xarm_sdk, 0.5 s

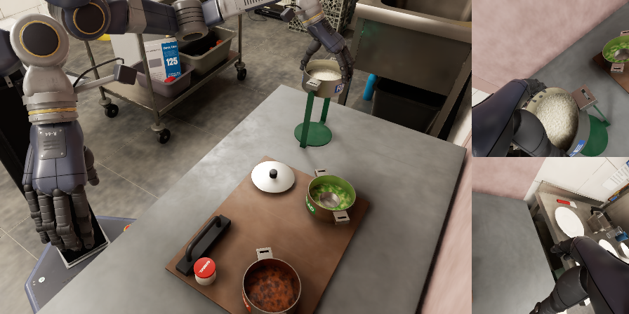R 494 31 315, 0 0 -100, 88 -48 0, 96, tips 15 -12 123, 21 106 124, 4 106 125, -13 107 122, -28 104 102. L 363 724 224, 0 -2 -100, -95 -31 0, 96, tips 14 13 122, 21 -112 120, 4 -112 123, -13 -109 121, -28 -101 104. Base. Camera 890 1 738, -56 44 -70, 62 78 -1
right.set_servo_cartesian([494.3, 31.1, 315.1, -180.0, 0.0, 61.0])
right.set_gripper_position(850)
right.move_thumb(14.9, -12.0, 123.1)
right.move_index(21.1, 105.6, 124.2)
right.move_middle(3.9, 106.3, 125.3)
right.move_ring(-12.6, 106.7, 121.6)
right.move_little(-28.2, 104.4, 102.2)
left.set_servo_cartesian([363.1, 724.5, 224.5, 179.7, -0.9, -71.9])
left.set_gripper_position(850)
left.move_thumb(14.4, 13.4, 122.0)
left.move_index(21.3, -112.2, 120.0)
left.move_middle(4.0, -112.1, 123.3)
left.move_ring(-12.7, -108.5, 121.0)
left.move_little(-27.5, -100.6, 104.3)
base.move(0.0, 0.0, 0.0)

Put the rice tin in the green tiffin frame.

right.set_servo_cartesian([494.0, 30.6, 315.2, -179.9, 0.0, 61.0])
left.set_servo_cartesian([362.7, 724.1, 207.1, 179.9, -0.7, -71.8])
left.set_gripper_position(847)
left.move_thumb(11.9, -5.3, 124.9)
left.move_index(20.3, -101.0, 123.7)
left.move_middle(3.7, -98.6, 125.4)
left.move_ring(-11.7, -99.5, 123.0)
left.move_little(-28.5, -104.4, 102.9)
base.move(0.1, 0.0, 0.0)
